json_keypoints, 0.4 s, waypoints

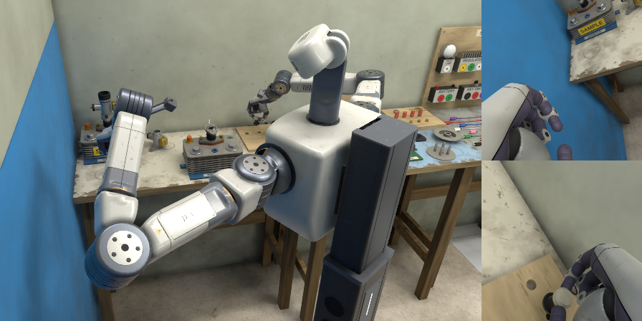R 619 -407 76, 1 1 -100, 100 0 1, 9, tips 18 30 106, 18 63 108, 7 45 62, -10 43 55, -22 42 51. L 375 352 293, 0 0 -100, -100 9 0, 7, tips 18 -31 107, 18 -63 108, 6 -43 74, -10 -40 66, -21 -39 60. Base. Camera -475 832 879, 59 -62 -52, -71 -70 3
{"right": {"points": [617.9, -407.9, 196.4, 604.4, -407.0, 76.3, 633.0, -407.1, 76.5], "thumb": [17.9, 30.3, 106.4], "index": [17.8, 62.5, 107.8], "middle": [6.6, 45.1, 62.4], "ring": [-10.0, 43.3, 55.5], "little": [-21.9, 41.8, 50.9]}, "left": {"points": [375.3, 352.5, 413.2, 361.9, 353.6, 293.2, 388.8, 351.2, 293.2], "thumb": [17.7, -31.1, 106.8], "index": [17.9, -63.2, 108.0], "middle": [6.1, -43.0, 73.8], "ring": [-10.2, -40.4, 66.2], "little": [-21.1, -38.9, 59.6]}, "base": [0.0, 0.0, 0.000]}

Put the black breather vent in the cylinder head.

{"right": {"points": [588.3, -269.6, 239.3, 580.4, -267.3, 119.2, 600.4, -267.4, 119.5], "thumb": [17.7, 35.4, 103.6], "index": [18.9, 54.5, 104.3], "middle": [6.7, 45.1, 62.3], "ring": [-10.2, 43.6, 55.2], "little": [-21.2, 41.1, 51.0]}, "left": {"points": [375.4, 352.8, 412.9, 362.0, 353.9, 292.9, 389.0, 351.5, 292.9], "thumb": [18.0, -30.9, 106.8], "index": [18.0, -62.8, 107.9], "middle": [5.9, -43.2, 73.8], "ring": [-9.9, -40.0, 65.5], "little": [-21.3, -39.4, 59.0]}, "base": [-0.1, -0.1, 0.000]}
